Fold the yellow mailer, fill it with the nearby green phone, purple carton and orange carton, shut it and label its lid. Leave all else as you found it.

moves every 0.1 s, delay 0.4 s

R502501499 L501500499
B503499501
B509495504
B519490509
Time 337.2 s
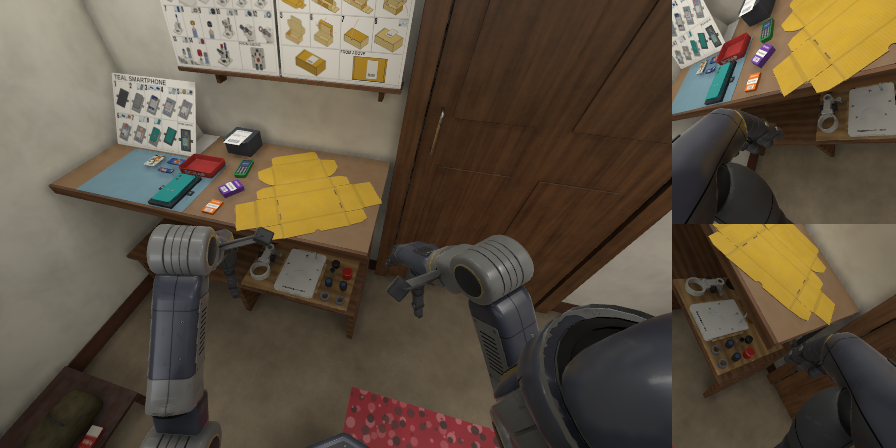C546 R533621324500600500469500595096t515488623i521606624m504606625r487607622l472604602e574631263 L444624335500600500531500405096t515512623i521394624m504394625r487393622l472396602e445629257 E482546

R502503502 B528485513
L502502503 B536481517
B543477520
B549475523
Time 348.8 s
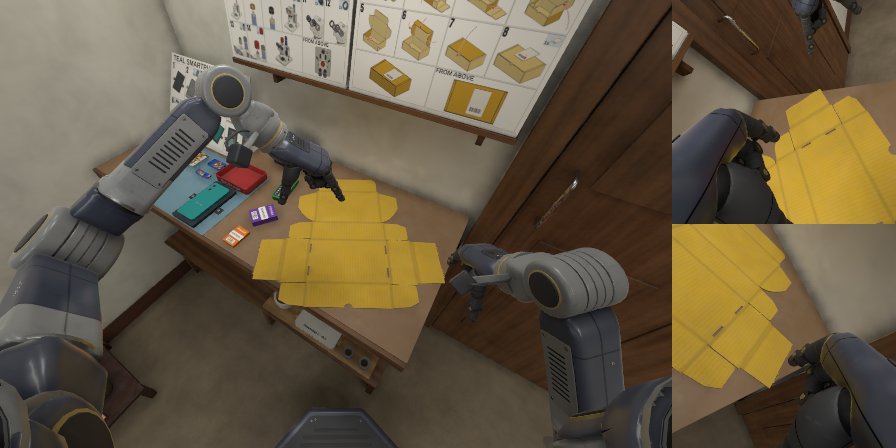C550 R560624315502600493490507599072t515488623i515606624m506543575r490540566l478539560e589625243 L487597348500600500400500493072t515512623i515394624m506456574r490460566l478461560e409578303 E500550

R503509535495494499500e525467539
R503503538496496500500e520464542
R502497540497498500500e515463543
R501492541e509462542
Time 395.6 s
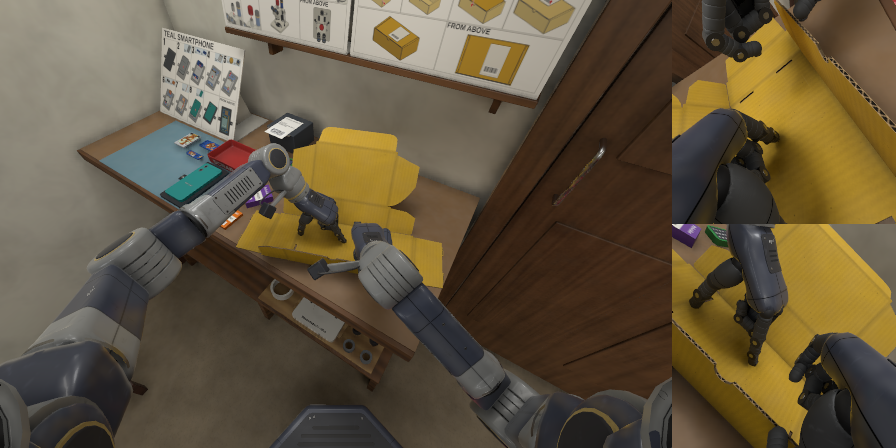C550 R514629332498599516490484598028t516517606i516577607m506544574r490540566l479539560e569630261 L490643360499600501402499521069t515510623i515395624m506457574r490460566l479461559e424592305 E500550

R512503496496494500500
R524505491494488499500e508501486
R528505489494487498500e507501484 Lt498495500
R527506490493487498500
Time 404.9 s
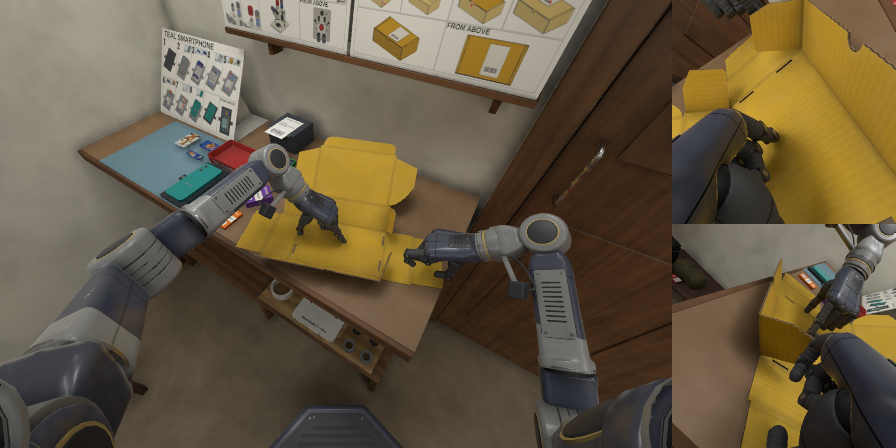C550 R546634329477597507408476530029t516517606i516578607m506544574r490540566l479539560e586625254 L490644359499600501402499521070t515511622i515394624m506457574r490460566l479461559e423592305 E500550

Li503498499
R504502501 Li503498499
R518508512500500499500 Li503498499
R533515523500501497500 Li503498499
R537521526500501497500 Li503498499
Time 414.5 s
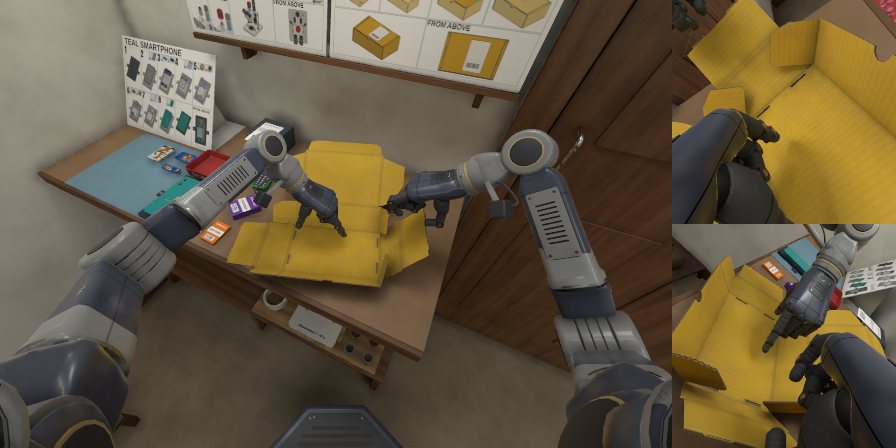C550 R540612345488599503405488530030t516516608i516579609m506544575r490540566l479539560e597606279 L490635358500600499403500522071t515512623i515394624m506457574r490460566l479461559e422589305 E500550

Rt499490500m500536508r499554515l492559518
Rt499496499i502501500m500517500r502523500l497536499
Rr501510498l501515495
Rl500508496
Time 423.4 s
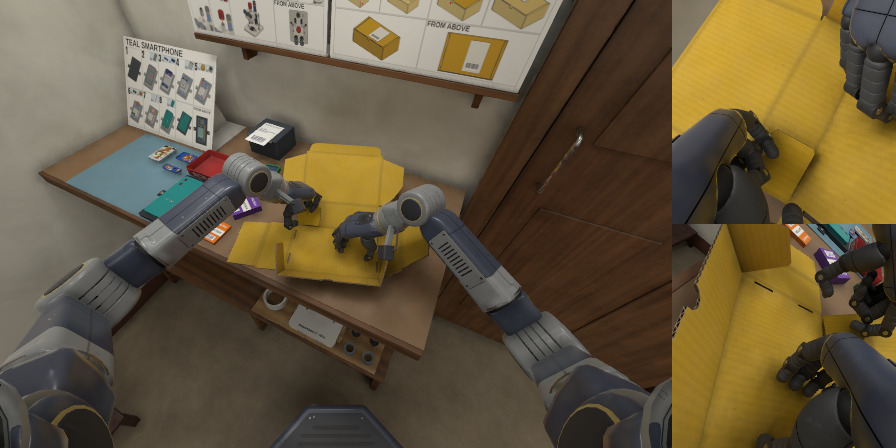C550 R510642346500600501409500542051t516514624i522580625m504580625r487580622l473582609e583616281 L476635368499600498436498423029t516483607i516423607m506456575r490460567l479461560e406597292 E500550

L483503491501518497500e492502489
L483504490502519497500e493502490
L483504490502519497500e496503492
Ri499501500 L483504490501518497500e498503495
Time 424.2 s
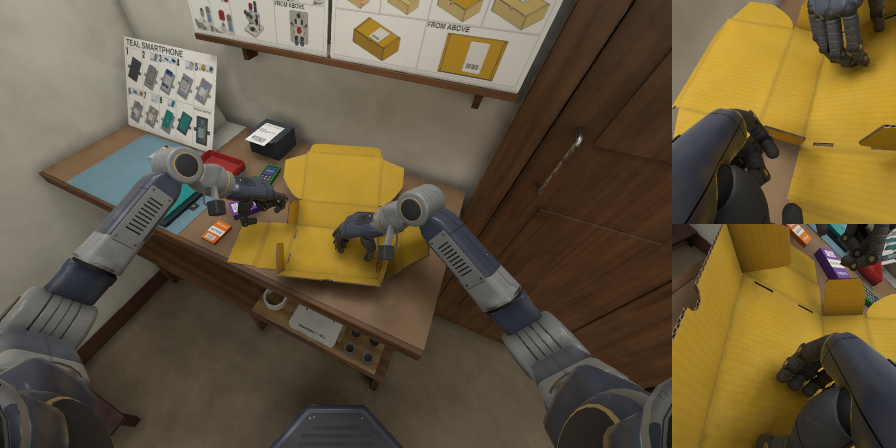C550 R511642346500600501409500542051t515514625i521580626m504580626r487580622l473582609e584616281 L454630361506600502412507454029t516483607i516423607m506456575r490460567l479461560e398598282 E500550

L481521493501518496500
L481530496500517496500
L485527498500513497500
L494513499
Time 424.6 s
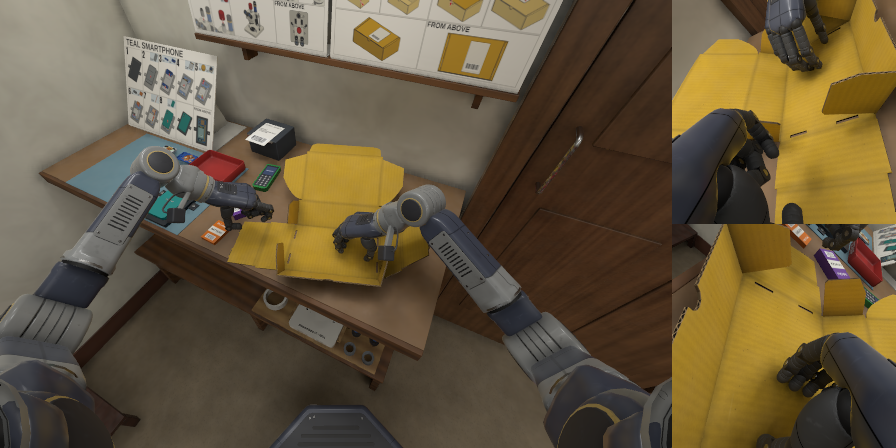C550 R511642346500600501409499542051t515514624i521580625m504580625r487580622l473582609e584616281 L446632357513599502403513481029t516483607i516423607m506456575r490460567l479461560e397598281 E500550

L500503500500502500500
hold
hold
Rt497504501 L502508499
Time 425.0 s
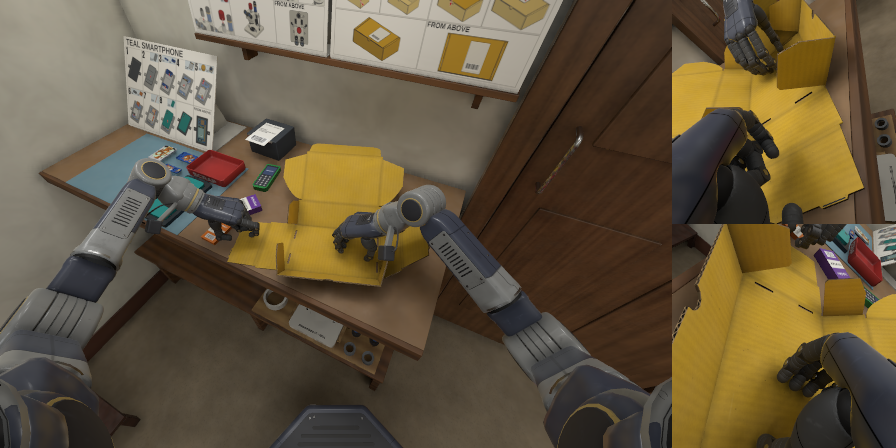C550 R511642346500600501409499542051t515514624i521580625m504580625r487580622l473582609e584616281 L439643355519598500402519502029t516483607i516423607m506456575r490460567l479461560e400599284 E500550

L504514499
L507511499
L509504499e501499502
Rm500500501 L511502498
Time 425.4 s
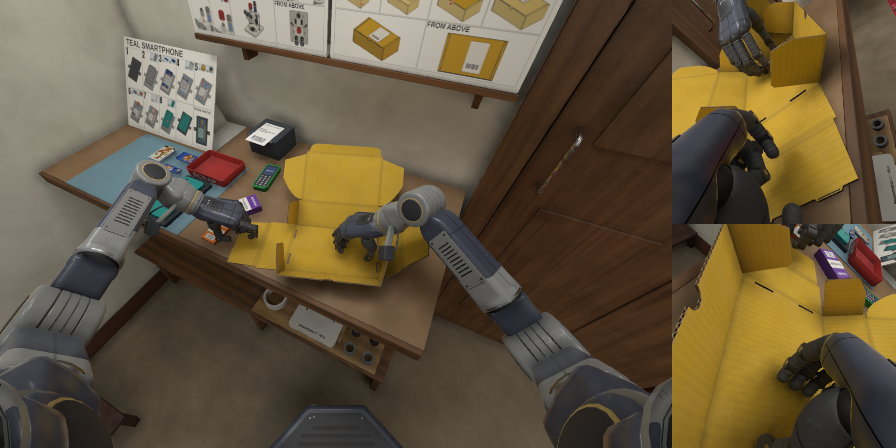C550 R511642346500600501409499542051t515514624i521580625m504580625r487580622l473582609e583616281 L439643355519598500402519503029t516483607i516423607m506456575r490460567l479461560e400599284 E500550

Ri501500501 L511502498
Rt498503500 L511503498t500498500
Lt500497499
L509502499
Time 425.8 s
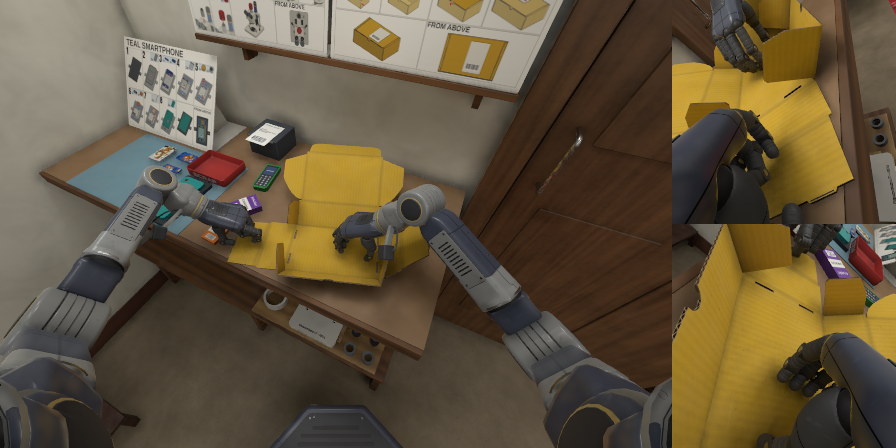C550 R511642346500600500409500542051t515514625i521580625m504580625r487580622l473582609e584616282 L441646355519598500402519503030t516484607i516423607m506456575r490460567l479461560e401600284 E500550

Rt498505499i501502500m500502500 L508500499t500496499
L508497499t500495498
L509495499t500494498
Rm500502501 L509493498500500498500
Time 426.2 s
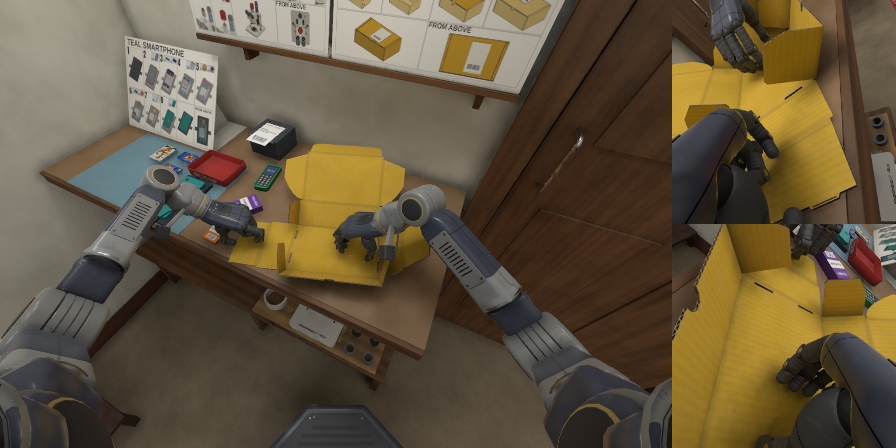C550 R511642346500600501409500542051t515513625i521579626m504579626r487580622l473582609e584616281 L442646355518598500402518503032t516486608i516423607m506456575r490460567l479461560e401600284 E500550

L509491498t499493496
Rt498506500i501502500m500503501 L510488498499500497500t499492496
L512484498
L515484498500501497500t500493496
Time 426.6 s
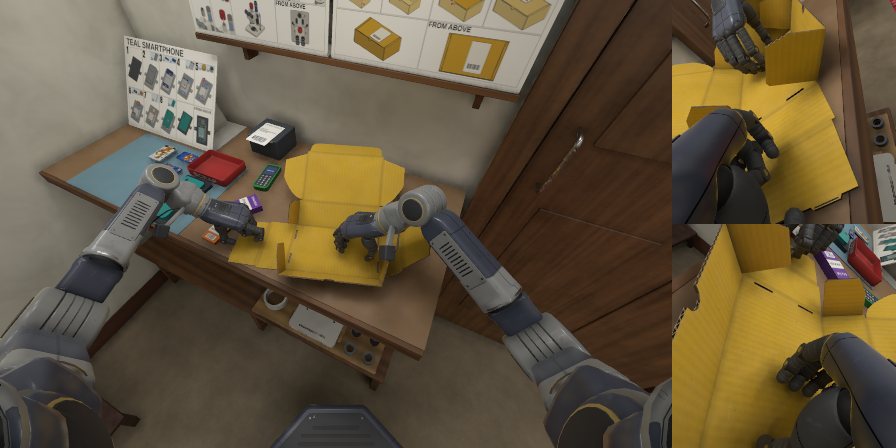C550 R511642346500600501409499542051t515513624i521579625m504579625r487580622l473582609e584616281 L442644355518598500402518503032t516487609i516423607m506456575r490460567l479461560e401600284 E500550

Ri500503500 L515486499t500497498
L511486500500500499500t500503501
L512487500t500505502
Ri500501501 L514490501500500499500e501496505
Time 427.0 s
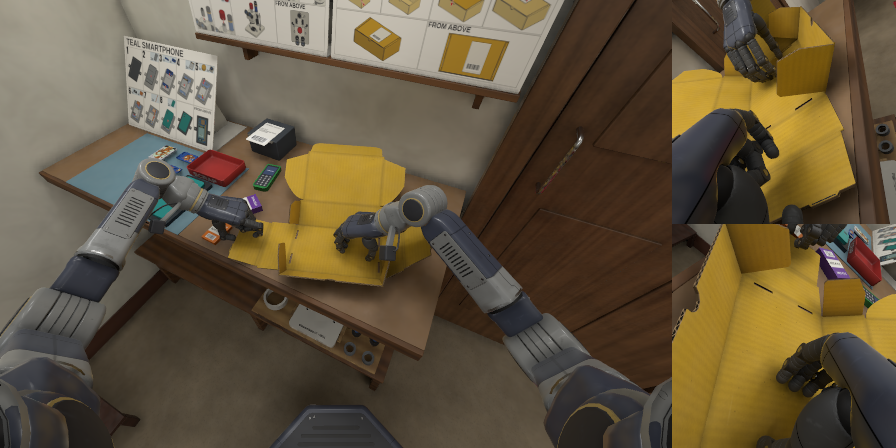C550 R511642346500600501409499542052t514513624i521579625m504579625r487580622l473582609e584616281 L445638355522598499402522503026t516480606i516423607m506456575r490460567l479461560e401599284 E500550

Rt499506500 L512493501
L494496503500500499500
L476498505500500498500
Rt499507500i500502500 L479500504
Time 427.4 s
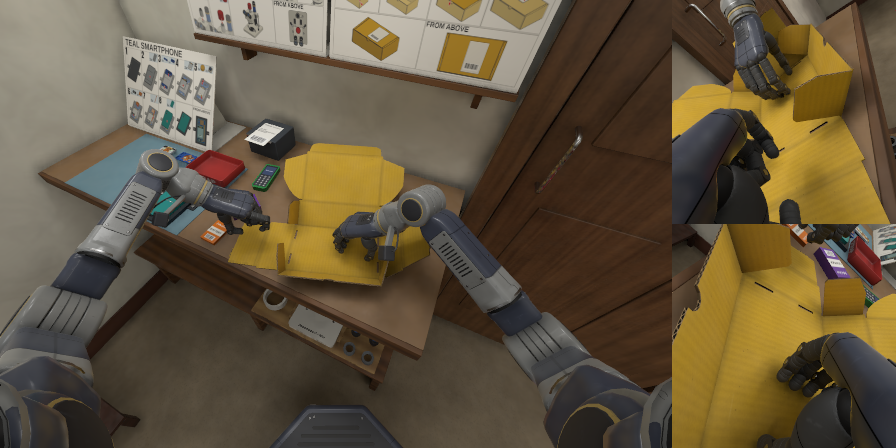C550 R511642346500600501409500542052t514513624i521580625m504580625r487580622l473582609e584616281 L450632354523597500403523503027t516482606i516423607m506456575r490460567l479461560e400598285 E500550

hold
hold
hold
hold
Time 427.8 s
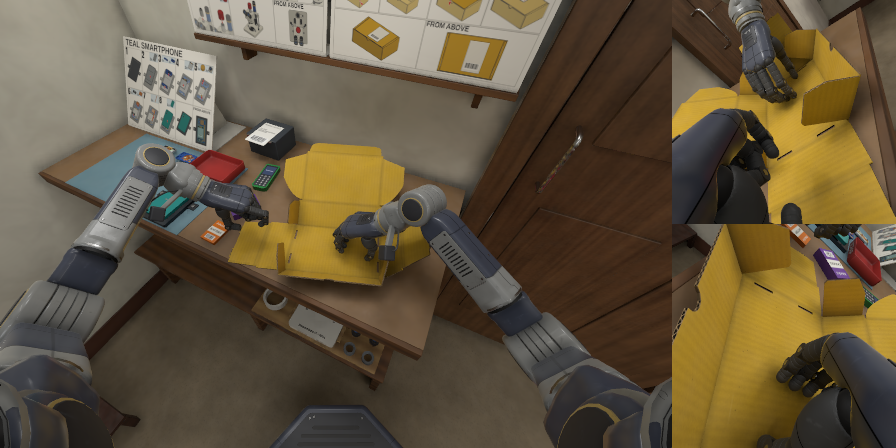C550 R511642346500600501409499542052t514513624i521579626m504580625r487580622l473582609e583616281 L445630356525597500403525503028t516483607i516423607m506456575r490460567l479461560e399596286 E500550

Rt500508501i499503501
Rm500503501 L500502500
hold
Ri500503500
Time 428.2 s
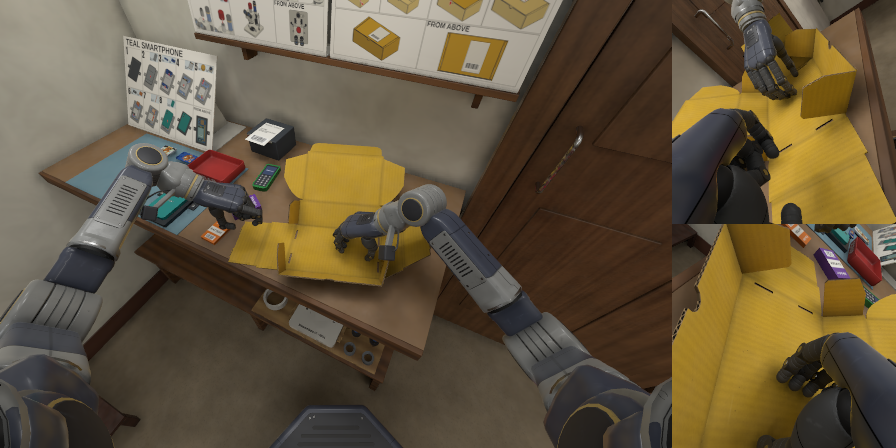C550 R511642346500600501409500542052t514513624i521579625m504580625r487580622l473582609e583616281 L445631356525597500403525503028t516483607i516423607m506456575r490460567l479461560e399596286 E500550

Rt501508499m500502500
hold
Ri500503500 L500502498
L494511490499500502500
L488522483499500503500
Rt501508499m499501500 L488527483500499504500e495510484
L491527487500500504500e497507488
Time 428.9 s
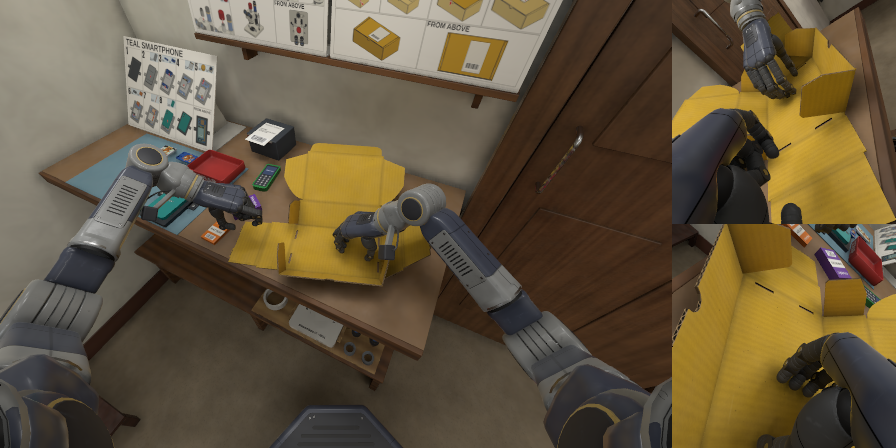C550 R511642346500600501409500542052t514513625i521580625m504581625r487580622l473582609e583616281 L444631356525597500403525503028t516483607i516423607m506456575r490460567l479461560e399597285 E500550

Rt502509499 L496523493e501505495
Rm500500501 L501519498500500501500
Rt502509500 L505511500
L509503499
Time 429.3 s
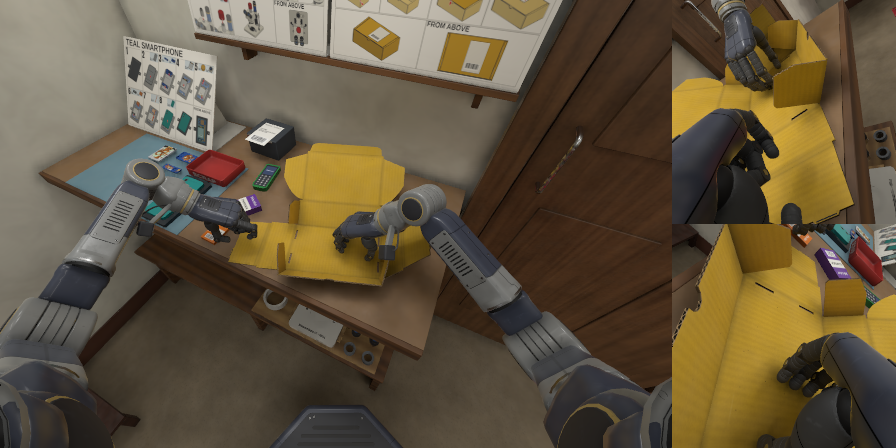C550 R511642346500600501409500542052t514513624i521580625m504581625r487580622l473582609e584616281 L440640350521598499402521502028t516483607i516423607m506456575r490460567l479461560e397601278 E500550

Rm500499501 L512503499
Rt502510500 L513503499
L512504498
Lt501497499
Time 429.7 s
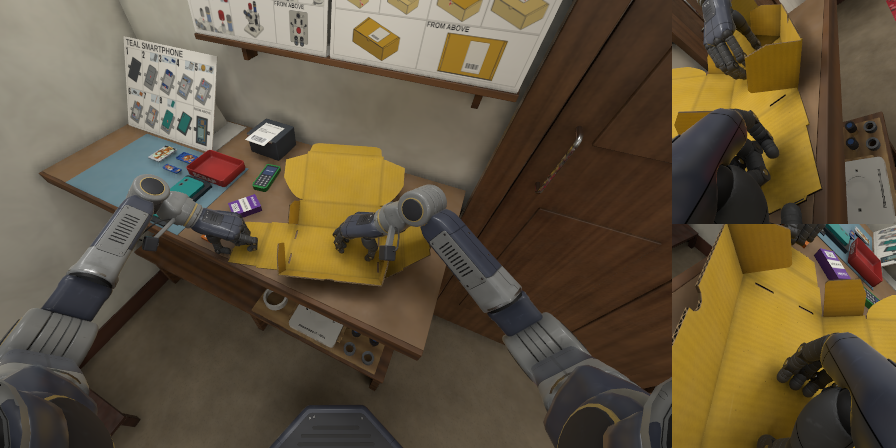C550 R511642346500600501409499542052t514513624i521580625m504581625r487580622l473582609e583616281 L440646349519598500402519502029t516483607i516423607m506456575r490460567l479461560e398603278 E500550

Rt503512500i501505501m501501501 Lt501496499
Lt501495499
L510504498t501494498
Rt502512499i500505500 L510502498
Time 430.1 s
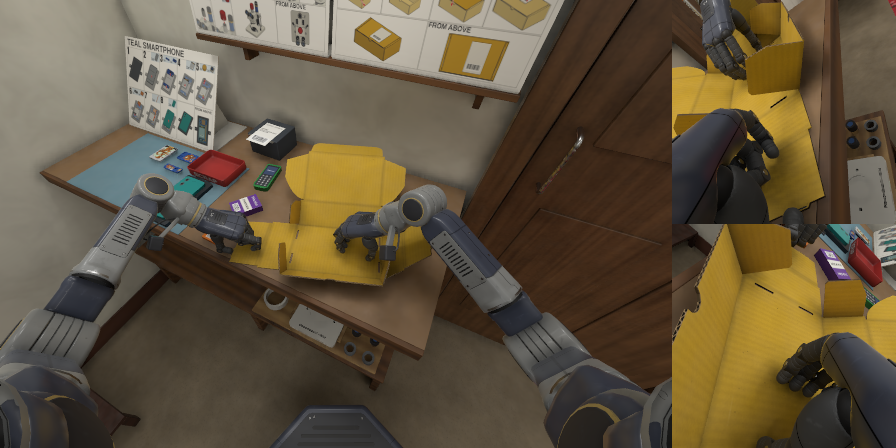C550 R512642346500600501409500542052t514512624i521578625m504580625r487580622l473582609e584616281 L441646349518598500402518502032t515487608i516423607m506456575r490460567l479461560e399603278 E500550

Rt502512499 L511500498t501493498
Rt502513499i500506500 L511498498t501493498
L511495498t500492497
L511493498500500497500t500491496
Ri499505500m500501500 L511492499500500497500t500490495
Rt503513499 L510495499
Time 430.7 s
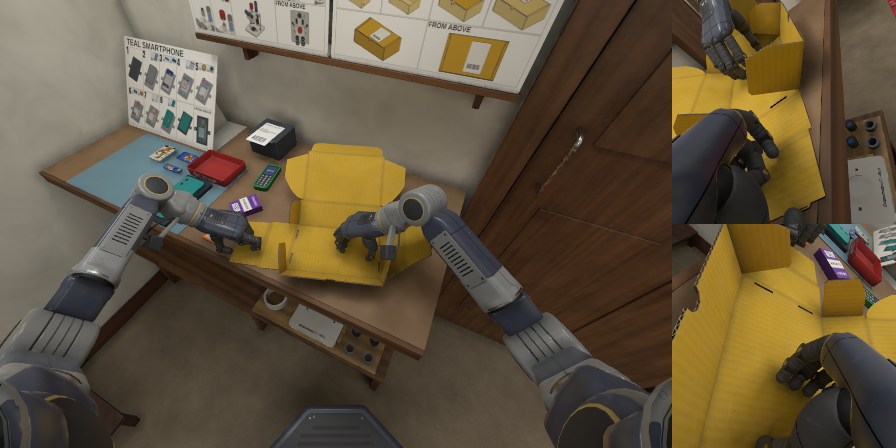C550 R512642346500600501409500542052t515512625i521579625m504580625r487580622l473582609e584616281 L442645349518598500402518502032t516487608i516423607m506456575r490460567l479461560e399603278 E500550

hold
Lt499491494
Ri500504501m499501501 L512500498t498492494
hold
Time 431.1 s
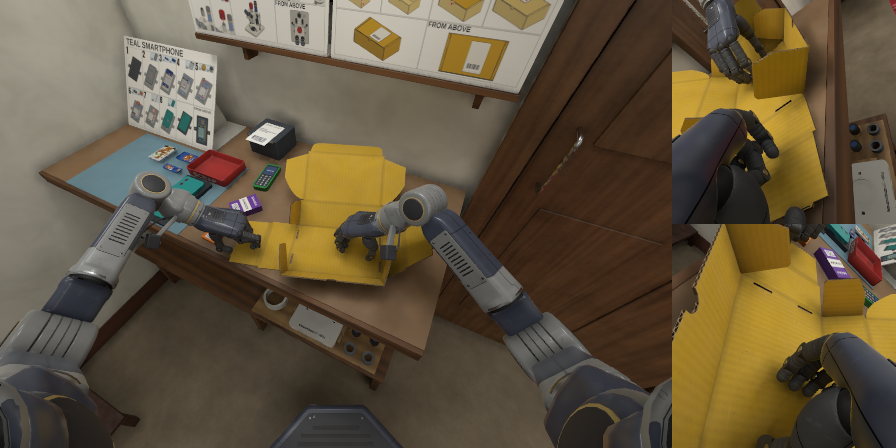C550 R512642346500600501409500542052t514513625i521580625m504579625r487580622l473582609e584616281 L442643348519598500402519502031t517486608i516423607m506456575r490460567l479461560e399603277 E500550

Rt504514499
Lt500504501
Rt504511499 L500498500t500507503
Ri500503500 L501492500500499499500t500507503
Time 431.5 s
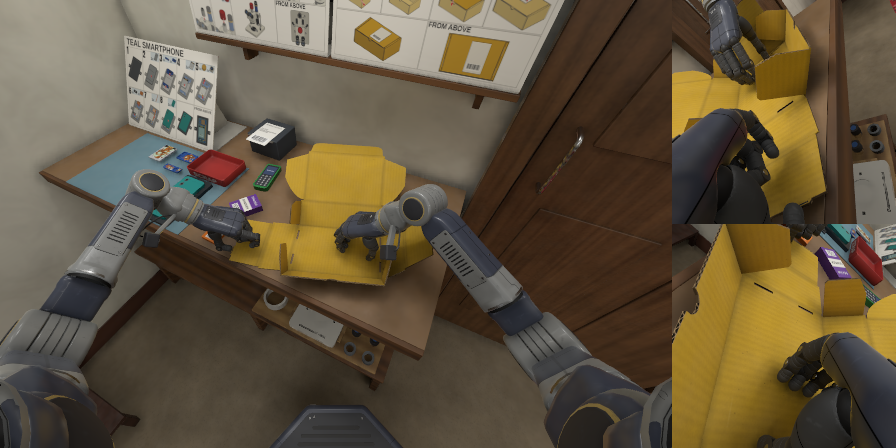C550 R512642346500600501409500542050t514514624i520579625m504579625r487580622l473582609e585616281 L443642348520598500402520502025t517479605i516423607m506456575r490460567l479461560e399603278 E500550

Rt504510499i500503500 L505486500500499499500
L509485499499499499500
Rm500501500 L512485499499500498500e499495504
Rt504509499 L514486499500500498500
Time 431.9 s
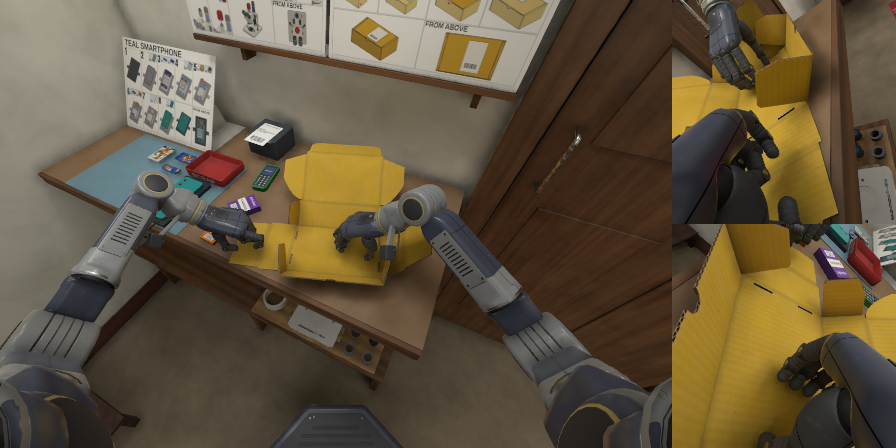C550 R511642346500600501409499541050t515515624i521580626m504580626r487580622l473582609e583616281 L444642348521598499402521502026t516481606i516423607m506456575r490460567l479461560e398603277 E500550

Ri501504500 L516487499
Rt504508499 L517490498500500499500
Ri501504500 L507493501
Rt503507500 L485497507500500498500
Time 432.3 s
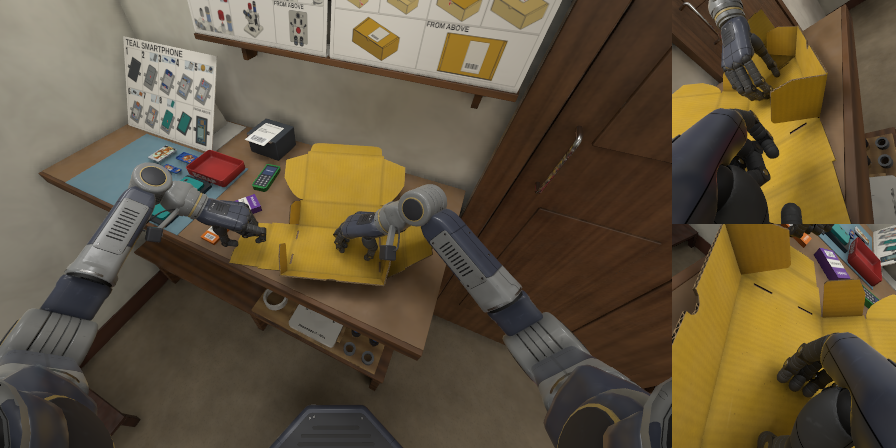C550 R511642346500600501409499542049t515516624i521580625m504579625r487580622l473582609e583616281 L448635347523597499403523501028t516483607i516423607m506456575r490460567l479461560e397602278 E500550

Rt503506501 L474499509
Rm500502501 L485501505
Rt503505501
Ri500503501 L501500500
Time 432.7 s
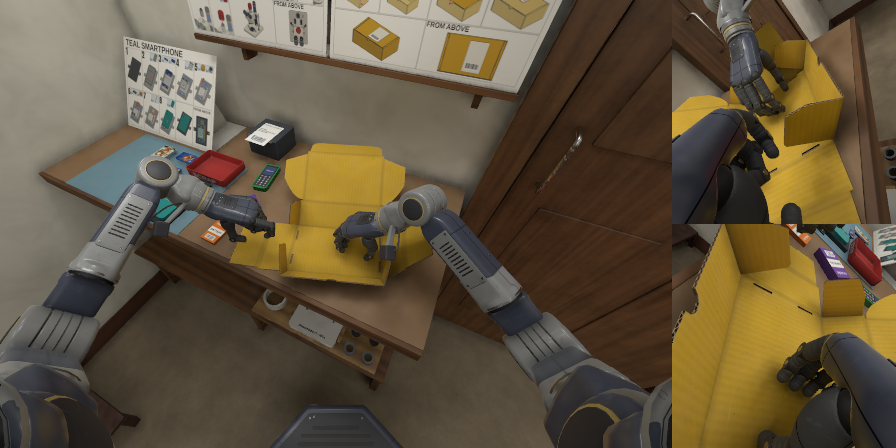C550 R511642346500600501409499542048t516516624i521580625m504579625r487580622l473582609e583616281 L452630348524597499403524501028t516483607i516423607m506456575r490460567l479461560e398601279 E500550

Rt503505500 L501500500
Rt502504500 L496509498500500501500
Rt502503500 L486527495500501504500e498502495
L483538494500501505500e499504494
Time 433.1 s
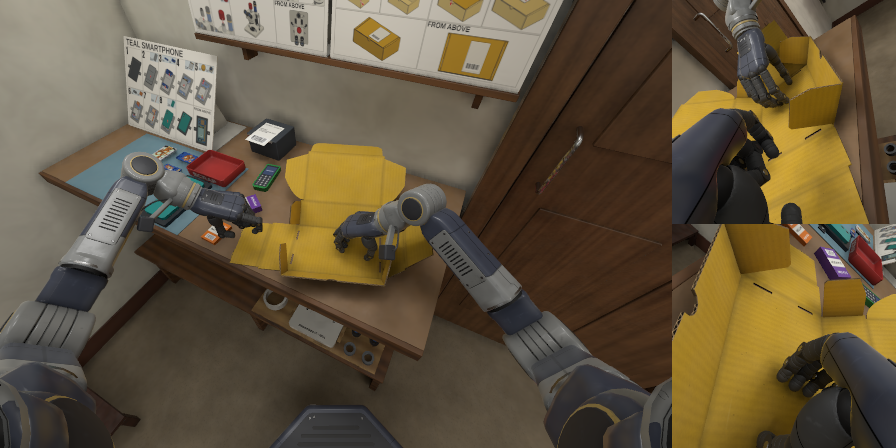C550 R511642346501600501409500542049t516516625i521580625m504579625r487580622l473582609e584616281 L446630350526597499403526501028t516483607i516423607m506456575r490460567l479461560e398600280 E500550

L490536496500500504500
Rt503503500 L500526498500500503500
Rt503502500 L507512499
L510503499
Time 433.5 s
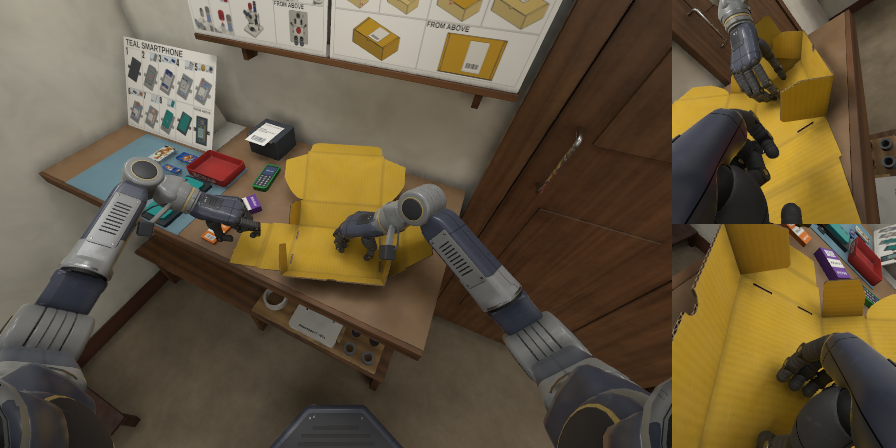C550 R511642346500600501409500542049t515516624i521580626m504580625r487580622l473582609e583616281 L441638348522598499403522502028t516483607i516423607m506456575r490460567l479461560e397602277 E500550

L511503499
Rm500502500 L512503499
Rt503502500
L510503498t501497499
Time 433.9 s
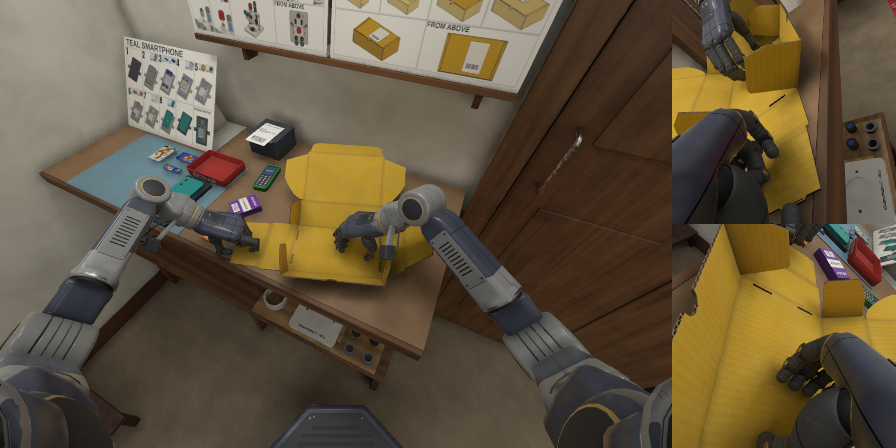C550 R511642346500600501409499542049t515515624i521580626m504580625r487580622l473582609e583616281 L441646348518598500402518502029t516484607i516423607m506456575r490460567l479461560e398604277 E500550

L510501498t501496499
L509499498t501495499
Ri500506501 L509496498499500497500t501494498
Rt502503501 L510491498t501493497
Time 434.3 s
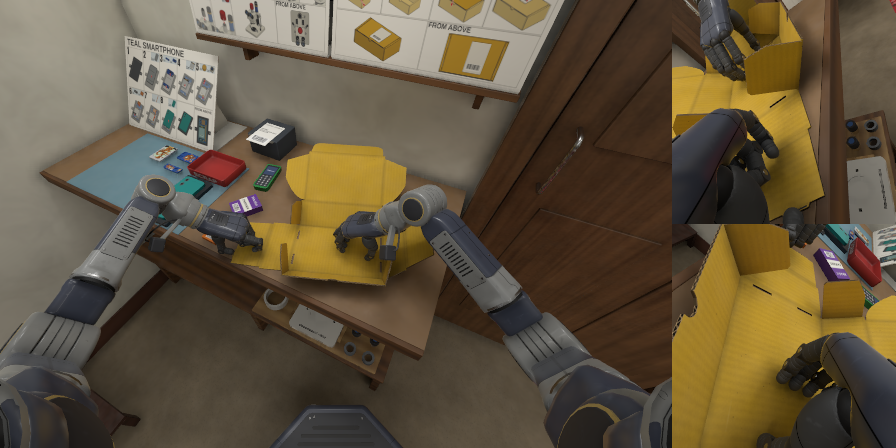C550 R511642347500600501409499542050t515514624i521578625m504581625r487580622l473582609e584616281 L442646348517598500402517502032t516487608i516423607m506456575r490460567l479461560e399604277 E500550

Ri500507500 L511484498500501497500
L514480498500500497500t500492496
Rt503503501m500499500 L512481500500497498500t499499499e497496501
Ri500505500m500498500 L512482500500495498500t499503501
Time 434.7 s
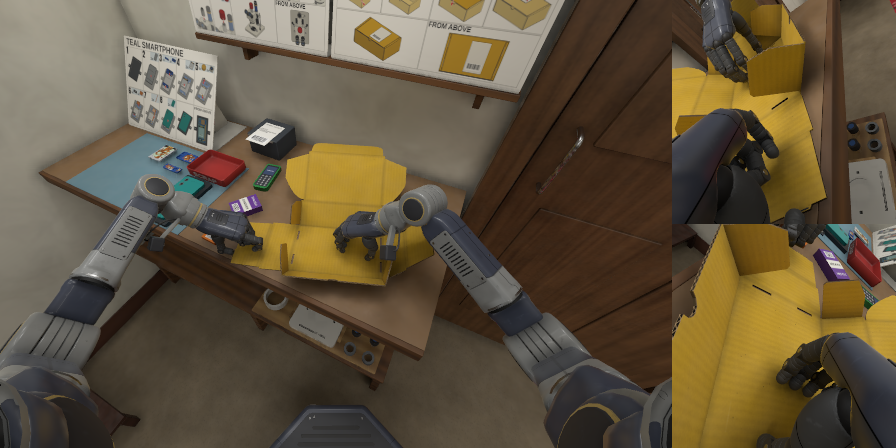C550 R512642346500600501409499542051t515513624i521578625m504581625r487580622l473582609e584616281 L443644348519598499402519501032t517487609i516423607m506456575r490460567l479461560e399604276 E500550

Ri500503500m500497500 L514483500500494498500
L518485500500493498500
Ri500502500 L522488499500492498500
Rt503502500m500498500 L525492499500492497500
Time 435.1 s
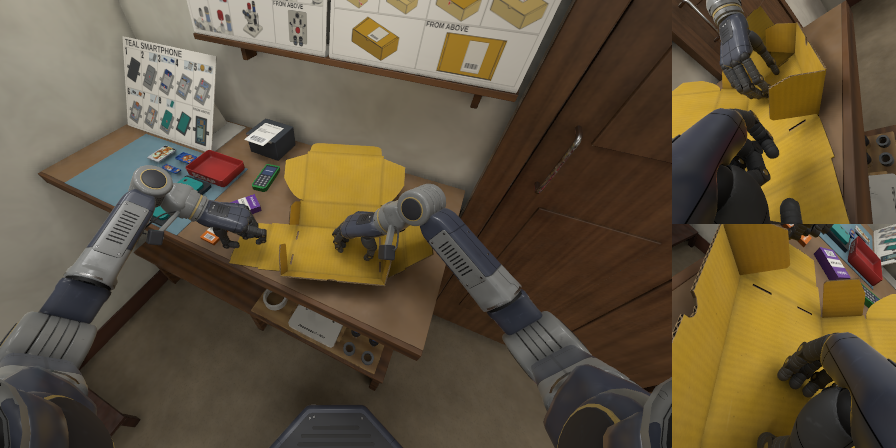C550 R511642346500600501409500542052t515515624i521582625m504582625r487580622l473582609e583616281 L448635347523597500403523498026t516481606i516423607m506456575r490460567l479461560e397603276 E500550

L525496499500492497500
Ri501501501 L520501500500494498500e504506497
Rm500498501 L509506502e502502499
Ri501501501 L500508503501499499500e502502500
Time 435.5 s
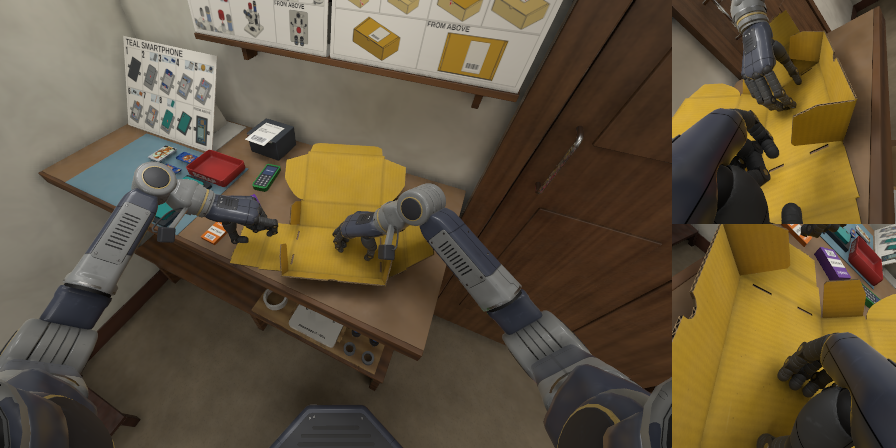C550 R511642346501600501409500542052t515514625i521582625m504581625r487580622l473582609e584616281 L457630347526597503404526487028t516483607i516423607m506456575r490460567l479461560e399606274 E500550

Ri500500501 L497509503501500498500
L497507503
hold
Ri500501500 L501501500
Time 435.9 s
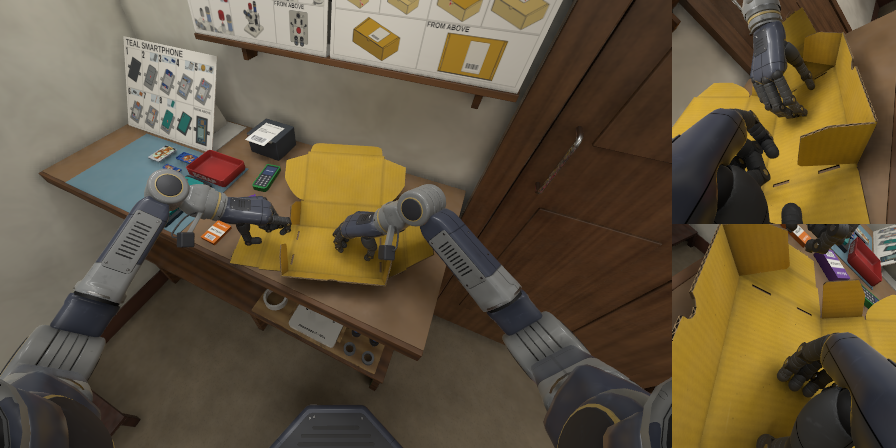C550 R511642346500600501409499542052t515513624i521581626m504579625r487580622l473582609e583616281 L462631348527596505406528482028t516483607i516423607m506456575r490460567l479461560e400608273 E500550

hold
Rt503504501i501500500
Ri501500500m500500499 L499500503499497502500
L496499508498491506500
Ri500500499m500501499 L494497513497487509500
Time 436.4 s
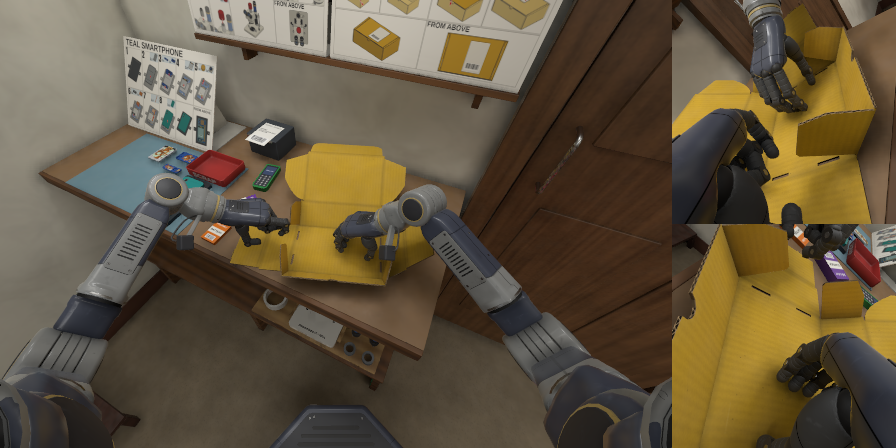C550 R511642346499600501409499542052t515513624i521581626m504579626r487580622l473582609e583616281 L461633349529596506406530482028t516483607i516423607m506456575r490460567l479461560e400609273 E500550

Rt503504500i500499499m500501500 L492496514496486509500
R501512497t503501500i500502500m500503501r500503500l500503500 L493497514496486509500
R501507497e501500500 L495498515496486510500
R501501497t503500500m500503500r500502500 L497499514496487510500
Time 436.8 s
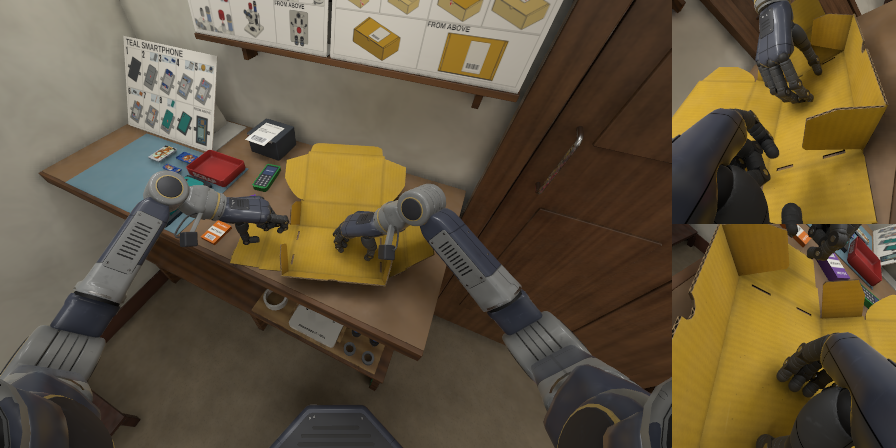C550 R511642346500600501409500542051t515514625i521581626m504579625r487580622l473582609e584616281 L459633352521598506407521470028t516483607i516423607m506456575r490460567l479461560e399606274 E500550

R500496497t503499500m500504500 L498501514495487509500e499483516
R500493497 L499503514495486509500
Rt499498500m500501500 L501504514495487509500
Rt498498500i500499500m500499500 L503506514494487508500
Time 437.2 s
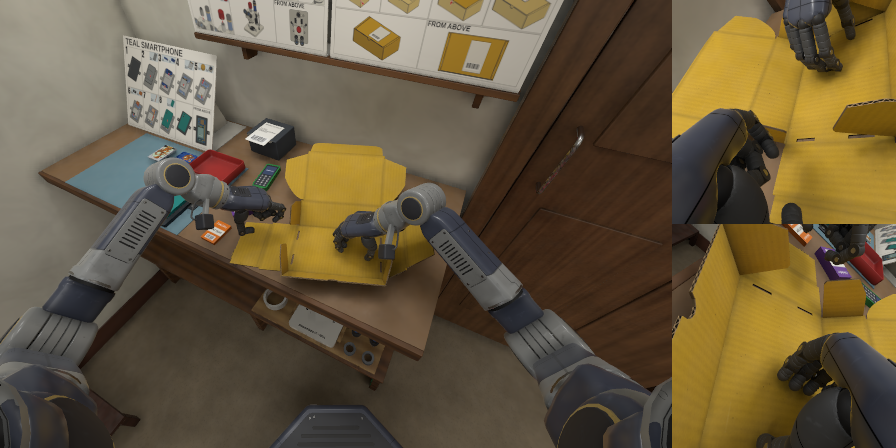C550 R511642345501600500409500542052t516514625i521582625m504580625r487583622l473585609e584615281 L455632358506600501413505450028t516483607i516423607m506456575r490460567l479461560e398601279 E500550

R501499499t497498500 L505508515493487508500
L505512514494488508500
L504517511496491506500
L503522505497494504500
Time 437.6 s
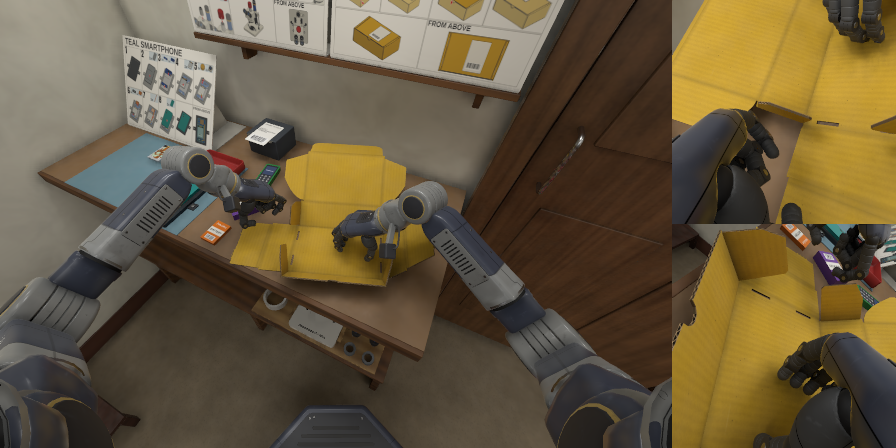C550 R511640345500600500409500542056t517512625i521583625m504583625r487583622l473585609e585615281 L454634365493599492426490434028t516483607i516423607m506456575r490460567l479461560e400594287 E500550

L501525499
L500520495e502507497
L500510492
L501502489
